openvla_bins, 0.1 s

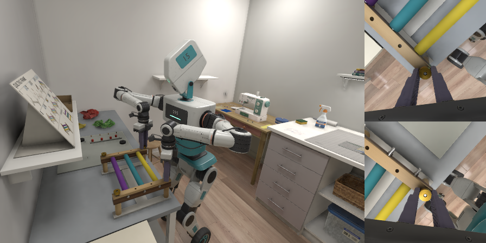R -248 156 1176, -7 93 35, 48 -28 83, 26. L -75 271 904, -7 93 36, 9 -35 93, 27. Base. Camera 709, 7 -93 -35

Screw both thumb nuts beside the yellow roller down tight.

128 128 128 128 128 128 88 128 128 128 128 129 128 88 128 128 128
